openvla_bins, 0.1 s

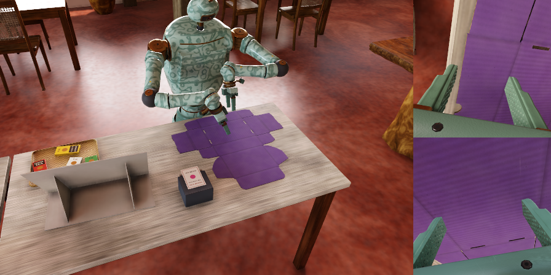R 91 -57 1612, 35 64 69, -34 -60 73, 95. L 137 -172 1747, 9 91 40, 33 35 -87, 60. Base. Camera 1020, 1 -77 -63

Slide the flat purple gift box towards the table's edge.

128 125 125 128 128 128 219 128 124 125 128 128 128 140 128 128 128
